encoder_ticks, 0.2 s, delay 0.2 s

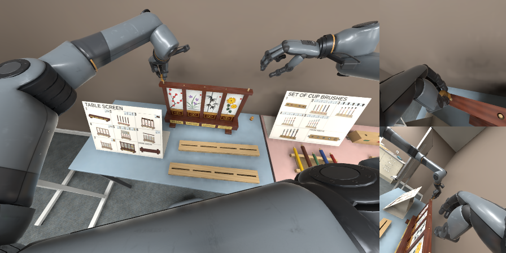R joints 35 115 -59 92 7 66 77, 499 -402 452, 24 43 -87, 44 75 49, 31, tips 17 23 124, 26 70 124, 6 70 124, -13 40 67. L joints 91 27 -73 58 -126 81 -104, 706 -1 350, 6 2 -100, -90 -42 -6, 11, tips 16 -32 123, 25 -59 125, 6 -60 124, -14 -43 56. Torso joints 759. Base. Head -12 55. Camera 121 -15 722, 56 -12 -82, -21 -98 0
2451,3352,1372,3099,2127,2796,2919,31,17,23,124,26,70,124,6,70,124,-13,40,67,3082,2360,1219,2708,614,2968,865,11,16,-32,123,25,-59,125,6,-60,124,-14,-43,56,759,0,0,2048,1912,2674

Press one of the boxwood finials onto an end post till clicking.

2451,3352,1372,3099,2127,2796,2919,31,17,23,124,26,71,124,6,70,124,-13,40,67,3080,2358,1217,2707,612,2965,867,0,18,-42,120,24,-53,123,6,-56,122,-14,-43,57,759,0,0,2048,1912,2674
